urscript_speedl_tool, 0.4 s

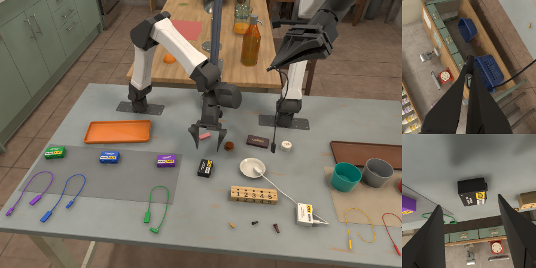R 23 703 681, -12 80 -59, 98 1 -18, 67. L 182 352 622, -62 53 -58, 61 79 7, 8. Camera 755, 0 69 73, 100 0 0

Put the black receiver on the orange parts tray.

speedl(in_tool([-0.001, 0.003, -0.005, 0.08, -0.01, 0.12]), a=5) # right
rq_move(37) # right
speedl(in_tool([0.000, 0.000, 0.000, 0.00, 0.00, 0.00]), a=5) # left
rq_move(255) # left
